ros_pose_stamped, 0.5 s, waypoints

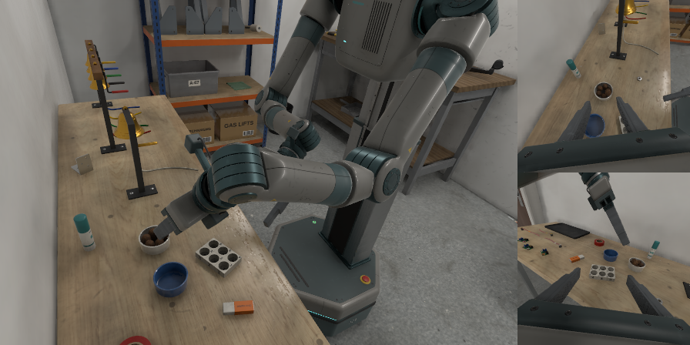R 582 223 89, 82 39 -42, 43 -90 -1, 110. L 759 244 128, 25 -56 -79, -91 -41 0, 60. Camera 851 703 584, -42 -70 -57, -88 46 9
right_pose: {position: {x: 0.5818, y: 0.2228, z: 0.0891}, orientation: {x: -0.822, y: -0.186, z: -0.525, w: 0.122}}
right_gripper: {position: 0.1100}
left_pose: {position: {x: 0.7595, y: 0.2444, z: 0.1284}, orientation: {x: 0.795, y: -0.513, z: 0.271, w: 0.175}}
left_gripper: {position: 0.0604}

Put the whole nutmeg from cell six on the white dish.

right_pose: {position: {x: 0.5782, y: 0.2221, z: 0.0935}, orientation: {x: -0.822, y: -0.185, z: -0.525, w: 0.121}}
left_pose: {position: {x: 0.7597, y: 0.2445, z: 0.1279}, orientation: {x: 0.795, y: -0.513, z: 0.271, w: 0.175}}
